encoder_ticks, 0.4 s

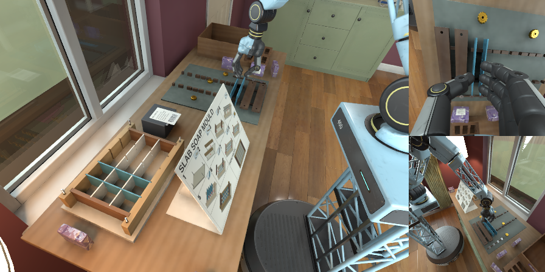R joints 64 38 11 109 -6 30 -41, 447 -520 153, 9 -1 -100, 98 -17 9, 9, tips 0 -18 176, 30 16 177, 0 15 178, -30 16 178. Torso joints 603. Base. Camera 549 500 726, 4 -70 -72, -99 -12 6
2772,2485,2173,3286,1984,2388,1585,9,0,-18,176,30,16,177,0,15,178,-30,16,178,603,0,0,2048

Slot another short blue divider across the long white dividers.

2756,2521,2154,3289,1983,2338,1609,10,0,-17,176,30,15,178,0,15,178,-30,15,178,603,0,0,2048
